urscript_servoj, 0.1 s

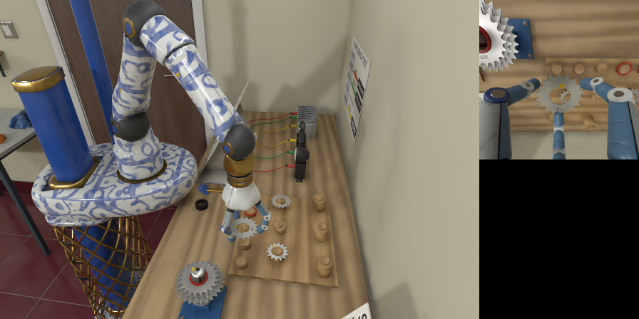R joints 41 25 1 112 0 43 -91, 389 -267 972, 1 1 -100, 63 78 1, 71, tips 0 -42 146, 39 23 146, -38 21 146. Torso joints 585. Base. Camera 403 -838 1553, -2 84 -55, 100 0 -3
servoj([0.7081, 0.4366, 0.0240, 1.9541, 0.0007, 0.7471, -1.5806])
rq_move(127)
set_thumb([0.000, -0.042, 0.146])
set_index([0.039, 0.023, 0.146])
set_middle([-0.038, 0.021, 0.146])
set_torso([0.585])
set_base([0.000, 0.000, 0.0000])

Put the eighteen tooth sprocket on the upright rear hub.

servoj([0.8202, 0.4154, 0.0130, 1.9383, -0.0015, 0.7873, -1.7319])
rq_move(154)
set_thumb([0.000, -0.037, 0.145])
set_index([0.031, 0.019, 0.145])
set_middle([-0.030, 0.016, 0.145])
